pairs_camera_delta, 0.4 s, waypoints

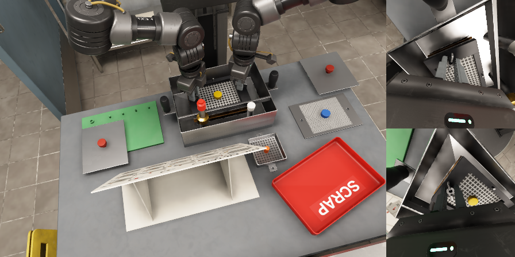R 3 -117 968, 8 50 86, 46 -79 41, 18. L 169 -156 974, 9 50 86, -41 81 -43, 18. Base. Camera 865, -9 -50 -86

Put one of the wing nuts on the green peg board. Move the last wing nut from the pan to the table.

R: position x=-12 y=-2 z=-51 rotation rx=-0.4 ry=-2.2 rz=-4.0 grip=-18 | L: position x=+21 y=+2 z=-42 rotation rx=-0.4 ry=-2.7 rz=-4.6 grip=-18 | base forward=+0 left=+0 turn_left=+0.0
